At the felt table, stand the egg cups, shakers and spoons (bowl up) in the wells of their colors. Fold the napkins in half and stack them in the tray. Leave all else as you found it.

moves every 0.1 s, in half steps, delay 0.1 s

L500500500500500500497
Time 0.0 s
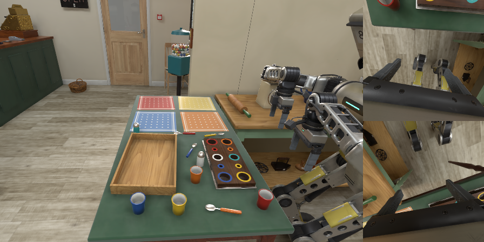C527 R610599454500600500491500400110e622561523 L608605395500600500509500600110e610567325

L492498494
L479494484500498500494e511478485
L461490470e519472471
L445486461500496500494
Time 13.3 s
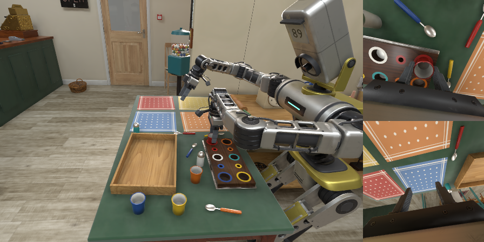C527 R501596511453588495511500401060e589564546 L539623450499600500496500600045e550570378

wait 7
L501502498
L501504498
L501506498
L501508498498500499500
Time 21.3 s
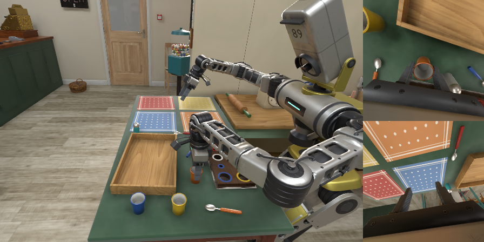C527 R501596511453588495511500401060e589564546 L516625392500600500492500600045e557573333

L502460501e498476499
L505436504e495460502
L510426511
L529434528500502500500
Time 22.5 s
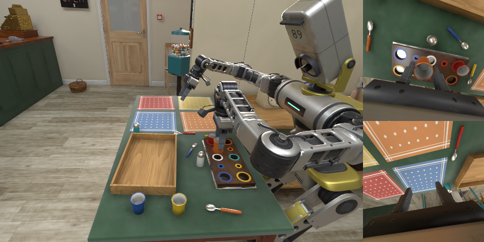C527 R501596511453588495511500401060e588564546 L540605414500600500495500600045e551563345

L546502579
L539504582
L533506584
L531510585
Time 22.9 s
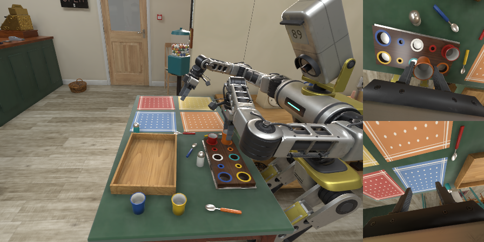C527 R501596511453588495511500401060e588565546 L550605431500600500496500600045e549563360

L528514582e504498580
L522526564e506502561
L516538544
L508540523
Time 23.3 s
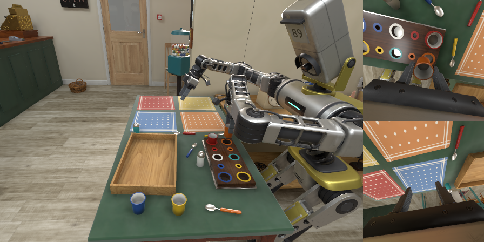C527 R501596511453588495511500401060e589564546 L556609448500600500496500600045e549562376

L502532510
L499518502
L500506500
hold
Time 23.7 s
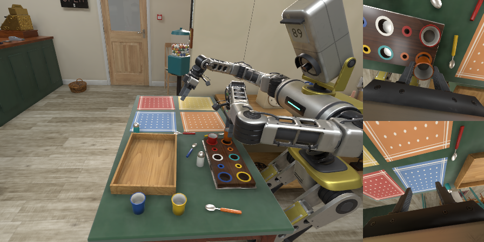C527 R501596511453588495511500401060e589564546 L557615451500600500496500600045e550566379

hold
L500500500
L500504500
L499508502
L499510502
L500512500
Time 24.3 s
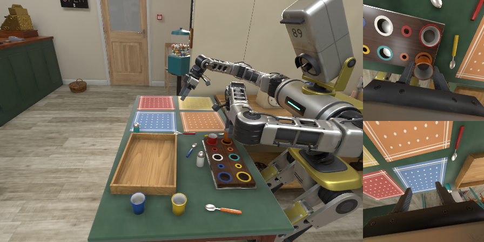C527 R501596511453588495511500401060e589564546 L557616451500600500496500600045e550567379

L500512500
L500512500
L500510500
L500510500
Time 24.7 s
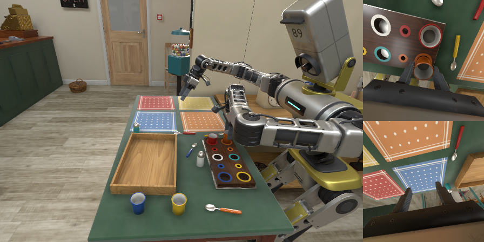C527 R501596511453588495511500401060e589564546 L557619451499600500496500600045e550568379

L500512500
L498512499
L498510499
L500510500
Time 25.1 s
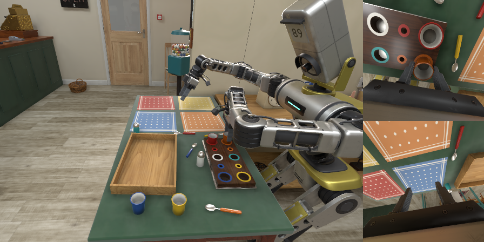C527 R501596511453588495511500401060e589564546 L557621451500600500496500600045e550569379

L500510500
L500506500
L500502500
hold
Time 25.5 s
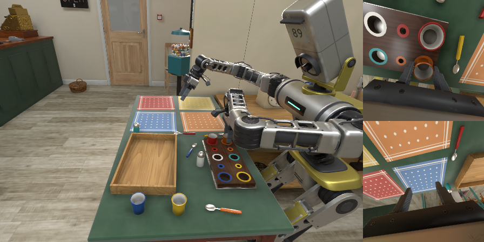C527 R501596511453588495511500401060e589564546 L557623451500600500496500600045e550570379

hold
L500502500500500500519
hold
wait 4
L500480500
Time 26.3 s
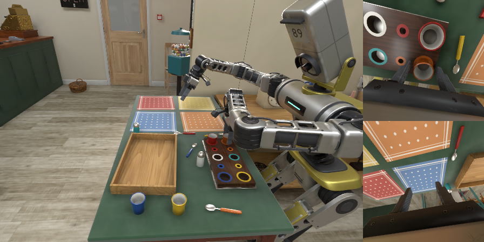C527 R501596511453588495511500401060e589564546 L557624451500600500496500600064e550570379

L500458500
L497438497
L492428488
L478438464
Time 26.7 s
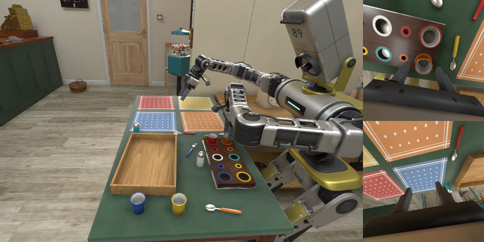C527 R501596511453588495511500401060e589564546 L557616451500600501496499600064e550567379

L466458442
L457478429498498499500
L453492423e498496425
L452500420500498500500e502496420
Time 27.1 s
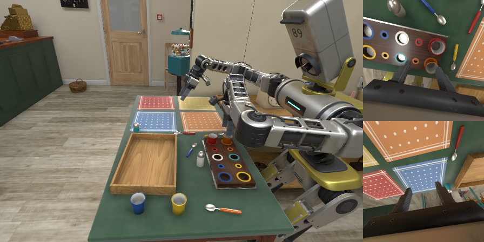C527 R501596511453588494511500401060e589564546 L550606440500600500495500600064e548562369

L452502420500498500500
L453500423
L453500423498498499500
L454500421
